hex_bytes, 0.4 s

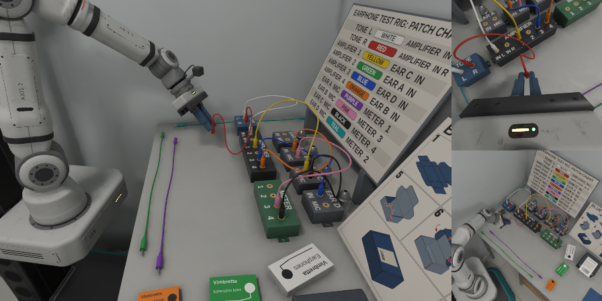R -53 389 769, 58 77 -25, -39 -1 -92, 10. Camera 1281, -1 53 85, 100 1 0

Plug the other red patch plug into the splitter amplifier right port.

A436D998C9CC7FD5C1FFA
